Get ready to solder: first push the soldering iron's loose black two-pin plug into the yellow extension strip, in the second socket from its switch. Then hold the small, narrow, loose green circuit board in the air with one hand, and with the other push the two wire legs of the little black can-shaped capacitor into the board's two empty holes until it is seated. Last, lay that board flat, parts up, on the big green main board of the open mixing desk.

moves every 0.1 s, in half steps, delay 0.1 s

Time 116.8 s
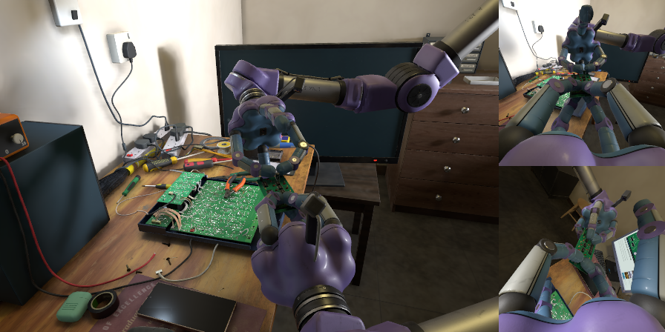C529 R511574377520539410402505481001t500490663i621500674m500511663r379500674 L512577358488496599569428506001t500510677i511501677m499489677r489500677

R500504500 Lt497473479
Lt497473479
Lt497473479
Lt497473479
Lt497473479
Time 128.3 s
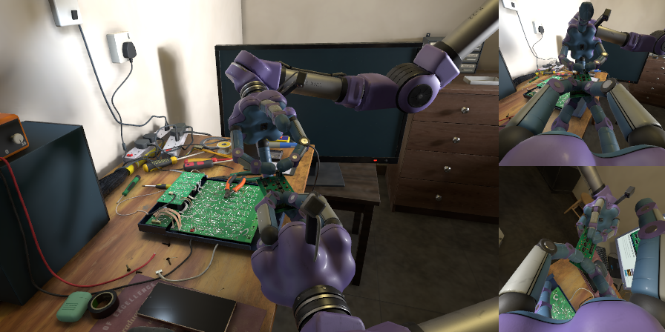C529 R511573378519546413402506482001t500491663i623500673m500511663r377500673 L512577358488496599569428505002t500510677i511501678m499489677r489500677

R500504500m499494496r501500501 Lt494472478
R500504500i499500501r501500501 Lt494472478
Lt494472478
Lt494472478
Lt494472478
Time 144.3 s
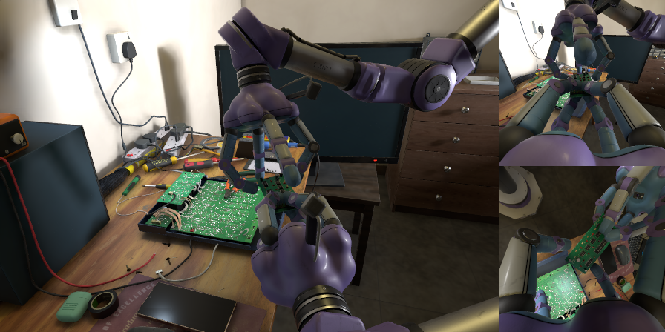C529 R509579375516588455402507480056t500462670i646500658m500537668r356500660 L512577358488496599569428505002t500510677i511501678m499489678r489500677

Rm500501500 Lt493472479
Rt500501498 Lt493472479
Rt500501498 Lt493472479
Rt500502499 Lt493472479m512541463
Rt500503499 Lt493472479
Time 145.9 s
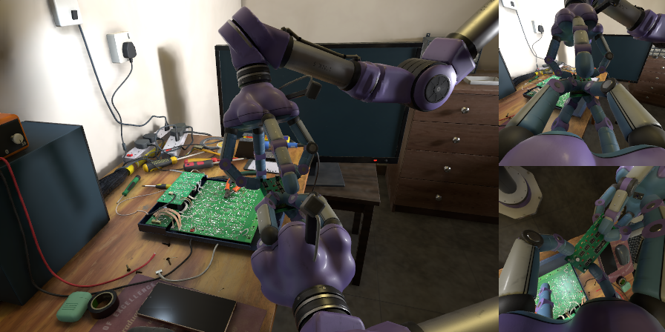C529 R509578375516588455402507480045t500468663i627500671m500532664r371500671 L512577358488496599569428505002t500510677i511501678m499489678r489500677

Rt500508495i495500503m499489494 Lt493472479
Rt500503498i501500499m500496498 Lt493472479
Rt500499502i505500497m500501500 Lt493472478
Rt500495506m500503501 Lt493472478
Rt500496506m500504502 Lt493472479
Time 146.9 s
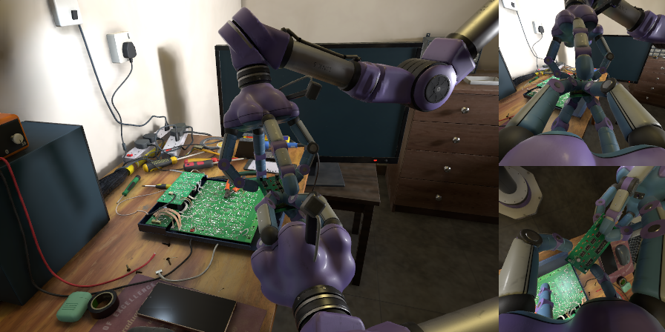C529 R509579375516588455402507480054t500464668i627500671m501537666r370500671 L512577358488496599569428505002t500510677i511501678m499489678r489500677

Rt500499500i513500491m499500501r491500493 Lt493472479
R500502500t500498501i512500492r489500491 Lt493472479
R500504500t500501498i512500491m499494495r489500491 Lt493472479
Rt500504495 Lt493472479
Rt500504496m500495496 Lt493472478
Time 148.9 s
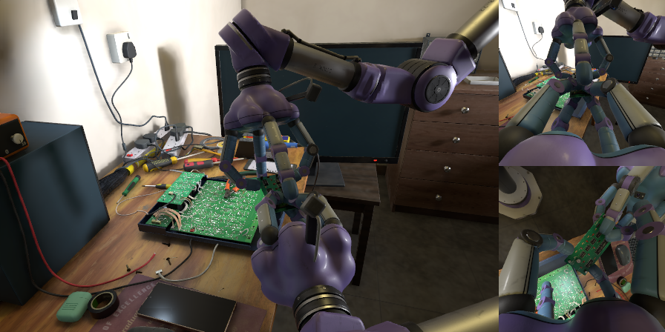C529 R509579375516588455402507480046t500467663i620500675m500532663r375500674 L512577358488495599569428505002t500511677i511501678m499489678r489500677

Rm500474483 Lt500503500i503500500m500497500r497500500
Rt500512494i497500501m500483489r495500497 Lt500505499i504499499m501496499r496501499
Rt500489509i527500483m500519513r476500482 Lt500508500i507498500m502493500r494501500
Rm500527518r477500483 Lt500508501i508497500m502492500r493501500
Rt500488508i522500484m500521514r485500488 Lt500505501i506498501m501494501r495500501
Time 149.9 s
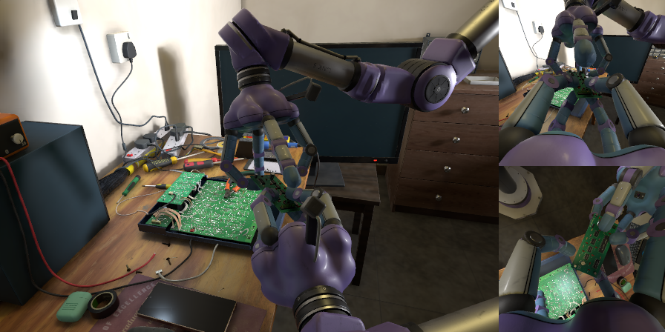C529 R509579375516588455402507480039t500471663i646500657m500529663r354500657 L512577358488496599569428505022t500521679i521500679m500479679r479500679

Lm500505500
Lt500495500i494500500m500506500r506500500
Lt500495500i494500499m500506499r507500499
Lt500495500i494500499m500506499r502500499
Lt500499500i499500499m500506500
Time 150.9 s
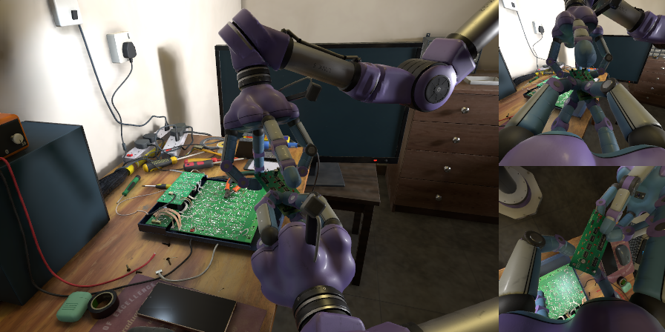C529 R509579375516588455402507480039t500471663i646500657m500529663r354500657 L512577358488496599569428505001t500510677i513501678m499489678r488498678

hold
Rt500501500 Lt500479485m501536470r538503470
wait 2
Rt500499500m500501500
Rt500489508m500512508
Rt500464518m500538518 Li463497470r538504470
Rt500442517m500560518
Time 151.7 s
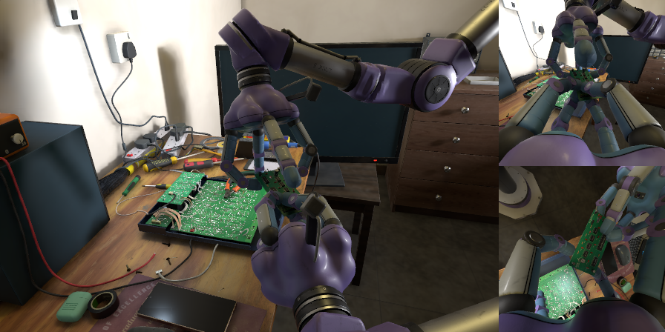C529 R509579375516588455402507480044t500468665i646500657m500531665r354500657 L512577358488496599569428505000t500509676i512501678m499489678r488498678

Rt500441507m500561507
Rt500456498m500542499
Rt500476496m501525496
Rt500488497 Lm502535470r537505470
Lt500480485i463496469m503536469
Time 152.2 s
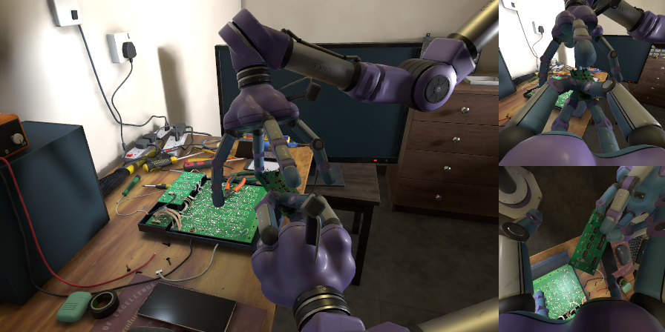C529 R509579375516588455402507480191t500394680i646500657m500604680r354500657 L512577358488496599569428505000t500509676i512501678m499489678r488498678

Rm500502499 Lm504535469r536506470
Rt500501500 Li463496470m503536469r537505470
Rt500506501m500497500
R500496500496496503500t500514501m500488500
R500490498493490506500t500512500
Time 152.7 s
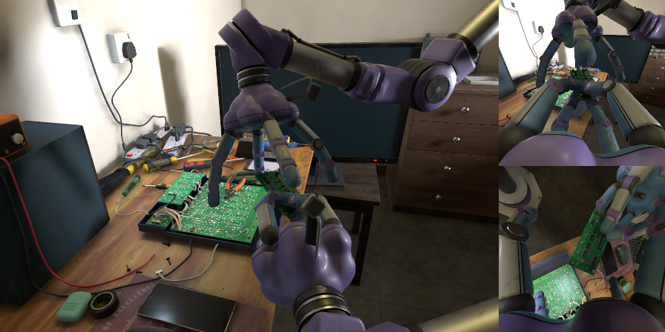C529 R509579375516588455402507480196t500391679i646500657m500609679r354500657 L512577358488496599569428505000t500509676i512501678m500489677r489498678

R500486498491482508500t500509499m500490499
R501482496487478509500t500505499m500490499
R501482496487478509500t500505500m500489500
R500484498489482508500t500506500m500488500
R500490498493488506500t500507500m500487500
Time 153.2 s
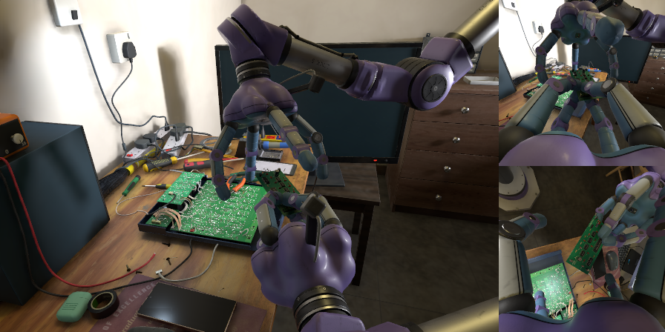C529 R509575374517585449406498465164t500406679i646500658m500590679r354500657 L512577358488496599569428505000t500509676i512501678m500489677r489498678

Rt500508500m500488500
Rt500508500m500488500 Lt500480487i462495470
Rt500508500m500488500
Rt500508500m500488500
Rt500508500m500488500
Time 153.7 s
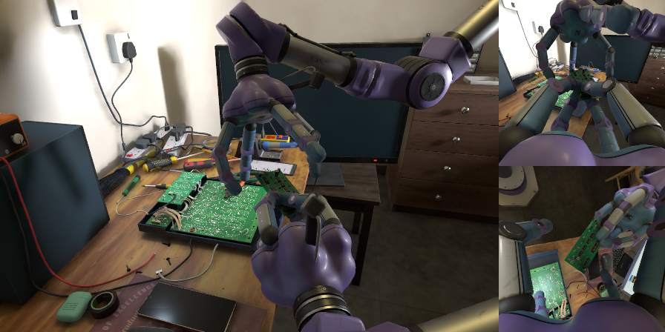C529 R509574374518583448409494460134t500418679i646500658m500572679r354500657 L512577358488496599569428505000t500509676i512500678m500489677r488498678

Rt500509500m500488500
Rt500508500m500488500
Rt500511500m500488500 Lt500480486i462495469m503537469r537506470
Rt500512500m500488500
Rt500512500m500488500
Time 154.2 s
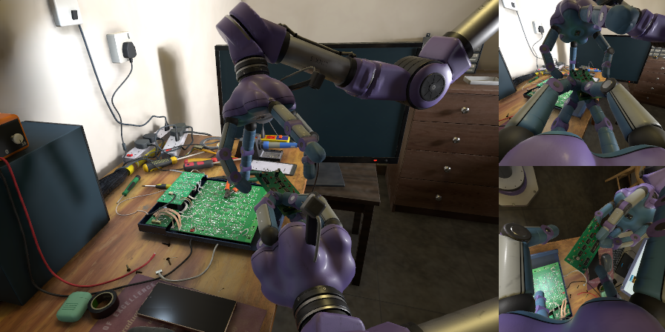C529 R509574374518583448409494460103t500432679i646500658m500554679r354500657 L512577358488496599569428505000t500509676i512500678m500489677r488498678

Rt500512500m500495500
Rt500512500m500495500
Rt500512500
Rt500501500
Rt500504498i498500502m500490497r503500503
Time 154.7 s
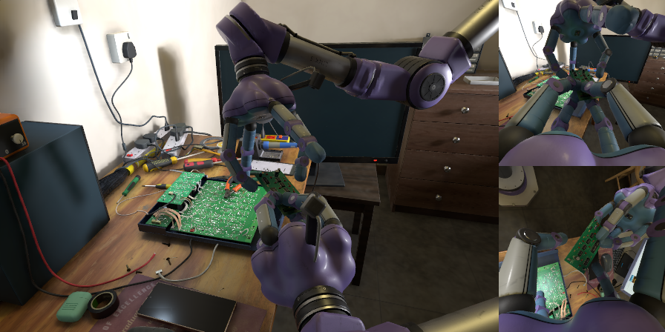C529 R509574374518583448409494460072t500452679i646500658m500543679r354500657 L512577358488496599569428505000t500509676i512500678m500489677r488498678

Rt500511496i494500505m500479493r507500506
Rt500507500i500500499m500498500r500500499
Rt500502500i501500499m500497499r499500499
Rt500508497i497500503m500485493r503500502
Rt500517492i492500506m500472485r507500506 Lt500481487r537507471
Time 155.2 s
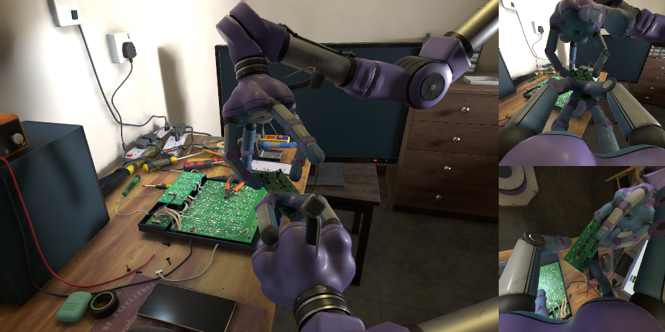C529 R509574374518583448409494460056t500460677i644500659m500534677r356500659 L512577358488496599569428505000t500509676i512500678m500489677r488498678

Rt500513494i492500506m500478489r508500506
Rt500508497i492500506m499484493r508500506
Rt500508497i492500505m499484493r508500506
Rt500509497i492500505m499483492r508500505
Rt500510496i492500505m500482490r508500505
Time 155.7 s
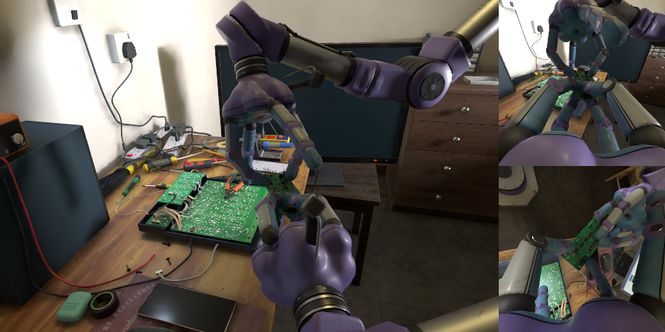C529 R509574374518583448408494460036t500468674i633500667m500524674r367500667 L512577358489496599569428505000t500509676i512500678m500490677r488498678

Rt500511495i492500505m500481489r507500504
Ri493500504m500480488r507500504
Rt500512494m499479487
Rt500513493i497500502m499478486r504500502 Li462494468m504537468r537508470
Ri497500501m499477486r503500501
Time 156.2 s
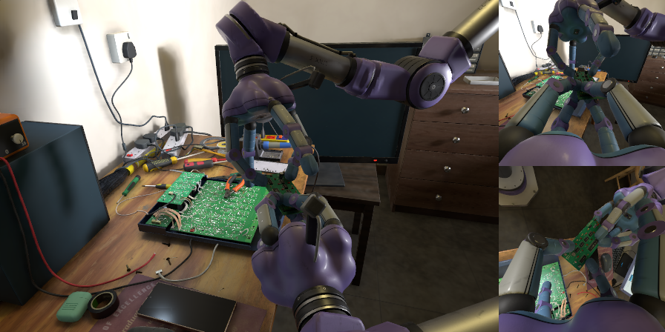C529 R509573374518583448408494460036t500468675i622500674m501523674r378500674 L512577358489496599569428505000t500509676i512500678m500490677r488498678

Rt500514492i497500501m499476485r503500501
hold
Rt500515492
Rt500507496i508500496m500487492r493500496
Rt500494502i516500491m500508501r480500488
Rt500486504i521500487m499522505
Rt500483505i516500489m499525505r485500490
Rt500487504i513500490m499523505r489500492
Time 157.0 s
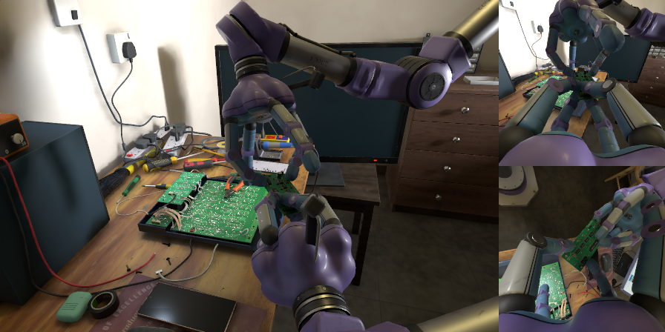C529 R509574374518583448408494460047t500463676i633500668m501530675r366500666 L512577358488496599569428505000t500509676i512500677m500490677r488498678

Rt500496501m500508501r492500493 Li462494469r537509471
Rm500501500
Rt500502500m500497500
Rt500501500m500498500
Rr497500497
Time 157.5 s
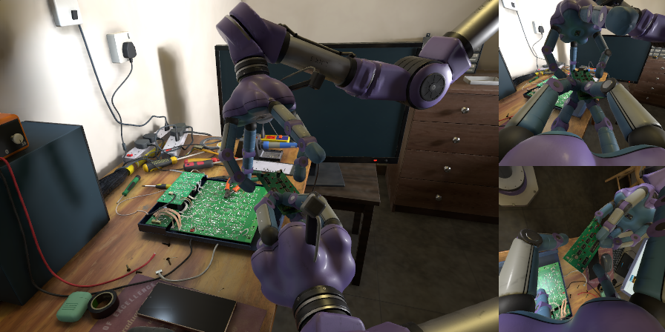C529 R509574374518583448409494460076t500452679i645500658m500548679r359500662 L512577358488496599569428505000t500509676i512500677m500490677r488499678

Rr497500497
Rr497500497
R498500502r497500497 L498500502
R492502510500498500500r497500498 L494502509500498500500
R484502520500496500500 L488502521500496500500
R472504534500492500500r495500496 L479506535500492500500
R464506544500490500500r494500495 L471506547500490500500t500482488r537510470
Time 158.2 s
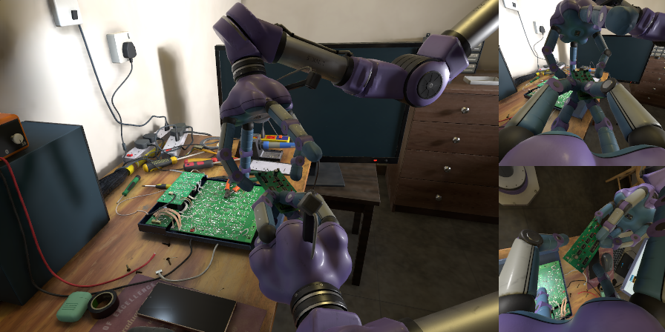C529 R507574376519583448409495459075t500453679i646500658m500547679r360500663 L510577360487496599569428506000t500509676i512500677m500490677r488499678

R459508551500490500500 L468508553500488500500
R457506552500490502500 L468506551500488500500
R464504544500490502500 L471506547500488500500
R472504534500492500500 L475506536498490500500
R482504522 L486504523
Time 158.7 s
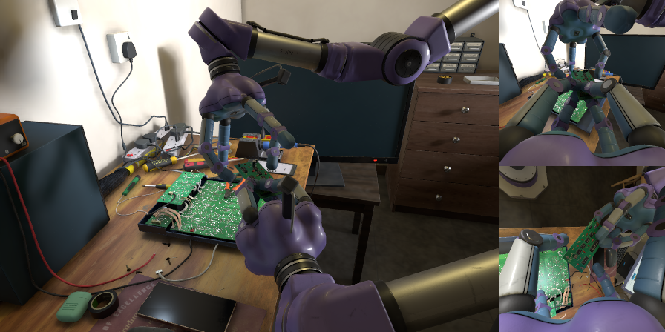C529 R497576389524583450414495449075t500453679i646500658m500547679r356500659 L502579373477495597568428512000t500510676i512500677m500490677r488499678

R490502512 L492502510500496498500
R497500505
hold
hold
L500500502
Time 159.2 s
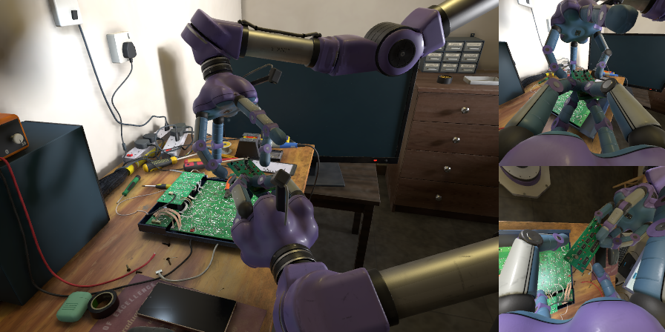C529 R495576392525583450415495448075t500453679i646500658m500547679r356500659 L500580376474496596567427515000t500510676i512500677m500490677r488499678

R502502498500500502500t500506500m500495500
R506504491501502504500
R513506483501504506500t500506500m500495500
R513506483501504506500t500504499m500495499 Li462493468m505538467r537511470
R510504488t500510496i496500504m500487495r502500501
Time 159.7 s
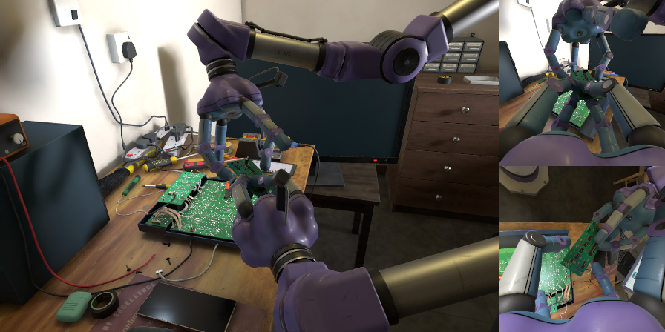C529 R497577390521584451414492450063t500460679i646500658m500542679r356500659 L500580376474496596567427515000t500510676i512500677m500490677r488499678

R505502495500502500500t500500499i500500499m500498500r498500498
Rt500497501i501500499r497500497
R500500500500500500500r495500496
Rr495500496
R500500500t500504500m500496500r497500497
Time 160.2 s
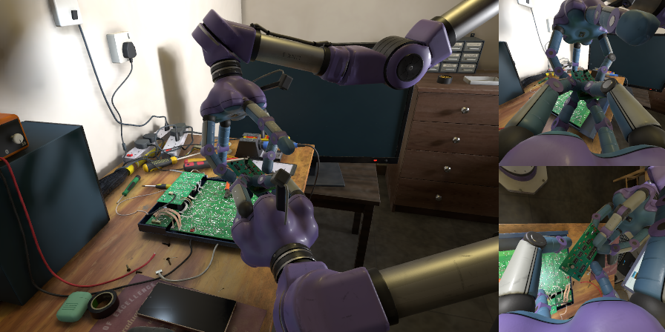C529 R497578389520585451413492451060t500460679i646500657m500539679r356500659 L500580376474496596567427515000t500510677i512500677m500490677r488499678

Rt500505500
Rt500505500m500495500
Rt500505500m500495500
Rt500501499i499500501m500497499r498500498
Rt500504498i494500505m500493497r501500500
Ri493500506m500492496r505500504
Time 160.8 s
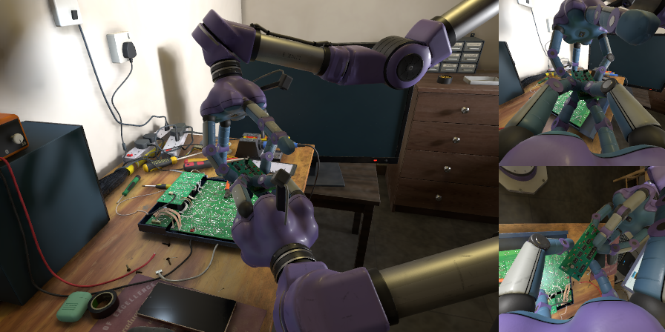C529 R497578389520585451413492451050t500466679i646500657m500535679r357500661 L500580376474496596567427515000t500510677i512500677m500490677r488499678

Rt500506498i492500506m500491497r507500506
Ri492500506r506500505
Ri492500506m500492497r505500503
Ri492500505r504500503
Ri492500505r502500501
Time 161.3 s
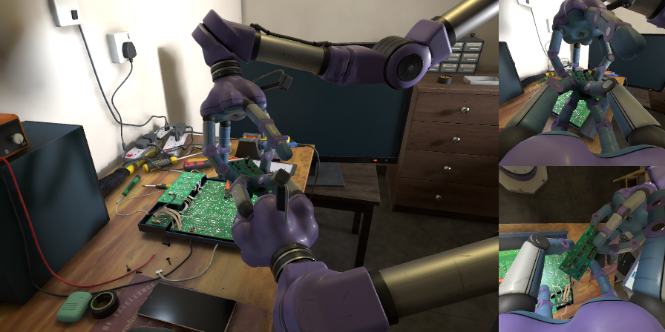C529 R497578389520585451413492451048t500467678i635500666m500534679r369500669 L500580376474496596567427515000t500510677i512500677m500490677r488499678

Ri492500505
Ri492500505
Ri491500505r503500502
Ri493500504r505500503 Lt499487492i471497479m503528478r529507479
Lt500496498i491498495m501509495r509503495
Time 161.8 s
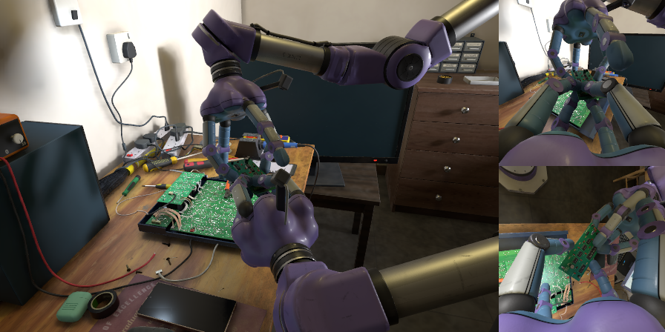C529 R497578389520585451413492451048t500467678i622500674m500534679r371500671 L500580376474496596567427515000t500510677i512500677m500490677r488499678

Ri496500501r502500501 Lt500501500i501500500m500499500r499500500
Ri498500501r502500501 Lt500503500i503500500m500497500r497500500
Lt500504499i503499499m501497499r497501499
Ri499500500r502500501 Li502499499
L500500500
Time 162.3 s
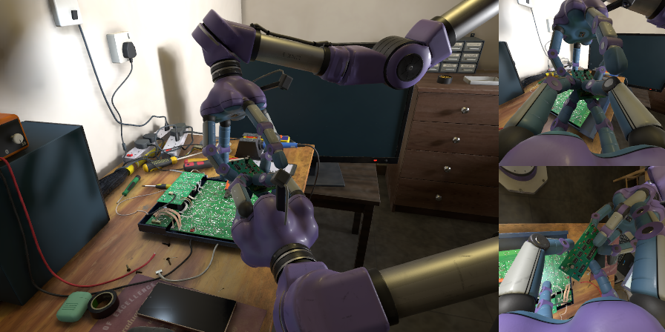C529 R497578389520585451413492451048t500467678i617500677m500534678r377500674 L500580376474496596567427515007t500513677i515501678m499486678r485498678

Lm500499500
hold
Rr502500501 Lt500499500
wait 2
L502500498t500507501i506500501m500493501r493500501
L503500493t500509502i507500501m500491501r492501501
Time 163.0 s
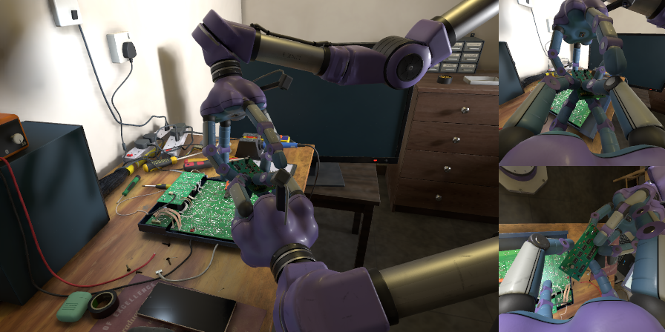C529 R497578389520585451413492451048t500467678i615500677m500534678r379500675 L500580376474496596567427515009t500514676i516500677m500485677r484499678

L503500485t500510502i508500501m500491501r491501501
L505500476t500507501i507500501m500493501r493501501
L511502463t500507501i507500501m500493501r493500501
R500500500500502500500 L514504450t500506500i506500500m500493500r494500500
R499504504504508499500 L520502437t500507500i507500500m500493500r493500500
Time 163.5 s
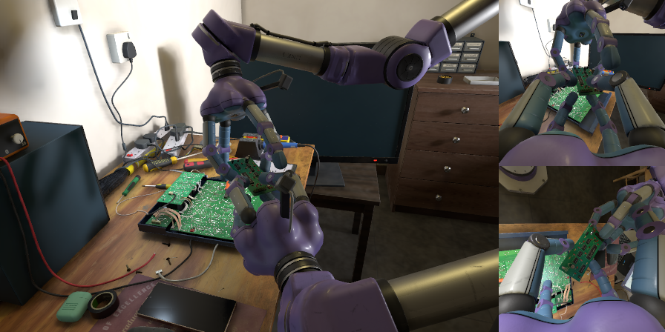C529 R497578389520585451413492451048t500467678i615500677m500534678r379500675 L501580371474496596567427515033t500527678i527500679m500474678r473500679

R496508509508514498500 L528500425t500505500m500494500
R495510513512522500500 L541498422t500507500i508500500m500493500r493500500
R495512515516528499500 L552494422t500506500m500494500r494500500
R495512517518530496500 L561490428t500505500i506500500m500494500r494500500
R493514518518530496500 L565488436
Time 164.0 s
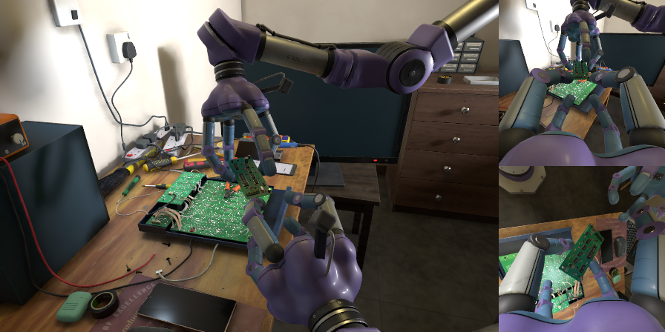C529 R496580391513589455407496465048t500467678i615500677m500534678r379500675 L510579351474497596567427516053t500537678i536500678m500464678r464500679

R493514518518530498500 L559488449502502502500r498500500
R493514518518530498500 L549490461
R493516516518532498500 L536492474
R493518518518532498500 L522496485
R494522520518530498500 L509496496
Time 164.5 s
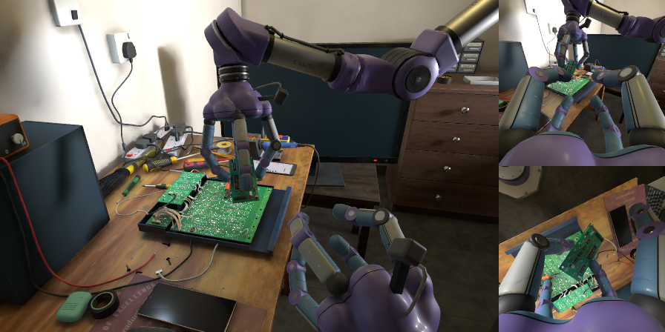C529 R494584397505595468400503493048t500467678i615500677m500534678r379500675 L524577338474496596567428516059t500539679i540500679m500460678r460500679

R492528520518530496500
R491534518518530496500 L500500500
R490538520518530498500
R492540522518532498500
R492542522518532498500
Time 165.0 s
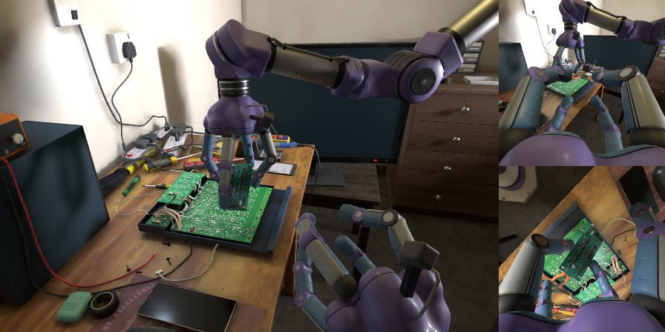C529 R492592402501599483403504522048t500467678i615500677m500534678r379500675 L525576338474496596567428515059t500539679i540500679m500460678r460500679

R490542520516530501500
R492540520516528501500
R493532516514522499500
R494520509510516500500
R497508505
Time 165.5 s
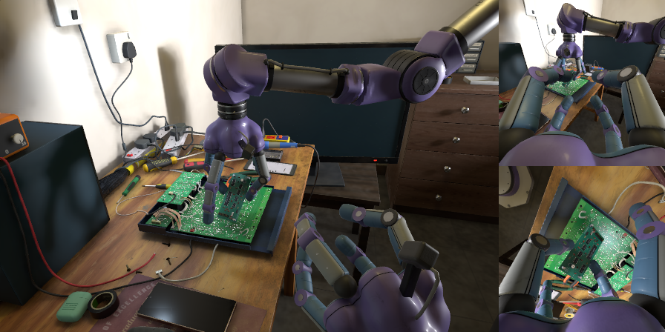C529 R490603409500600498412501548048t500467678i615500677m500534678r379500675 L525576338474496597567428515059t500539679i540500679m500460678r460500679

R500502502
R500502500500500500500
R500500500
R500500500
R497504496
